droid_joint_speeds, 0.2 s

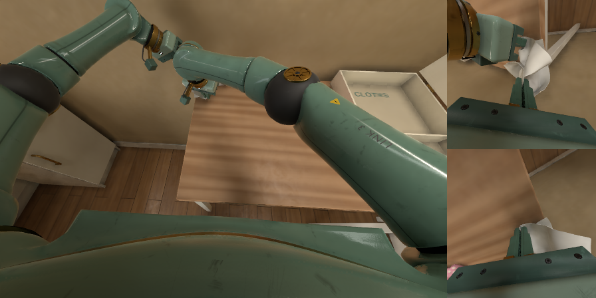R joints 91 -21 -101 34 92 -84 101, 628 97 16, 38 -8 -92, 25 97 2, 2. L joints 86 33 -72 60 127 -74 18, 681 156 104, 22 -64 -74, 41 75 -52, 2. Torso joints 247. Base. Head 3 64. Camera 167 3 460, 44 3 -90, 6 -100 0

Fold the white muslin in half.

[0.23, 0.73, 0.07, 1.30, 0.01, -0.02, 0.35, 1.00, 0.06, 0.02, -0.08, 0.18, -0.12, 0.04, 0.19, 1.00, 0.000, 0.000, 0.000, 0.00, 0.00, 0.00]
